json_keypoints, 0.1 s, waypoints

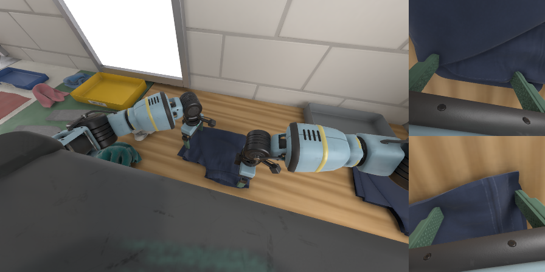R 387 -79 818, 0 0 -100, -100 3 0, 110. L 499 162 821, 1 0 -100, -97 24 -1, 110. Base. Head 15 55. Camera 148 18 1368, 55 15 -82, 26 -97 0
{"right": {"points": [386.6, -79.2, 938.4, 452.2, -81.4, 818.7, 322.2, -77.4, 818.1]}, "left": {"points": [497.7, 162.7, 941.4, 435.9, 178.2, 820.7, 562.0, 146.5, 822.0]}, "base": [0.0, 0.0, 0.000], "head": [0.261, 0.961]}

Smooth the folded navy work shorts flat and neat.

{"right": {"points": [381.5, -76.7, 936.7, 447.0, -80.1, 817.0, 317.2, -73.8, 816.4]}, "left": {"points": [498.6, 161.2, 939.9, 435.7, 177.2, 819.9, 562.1, 146.6, 819.9]}, "base": [-0.3, 0.2, 0.000], "head": [0.259, 0.961]}
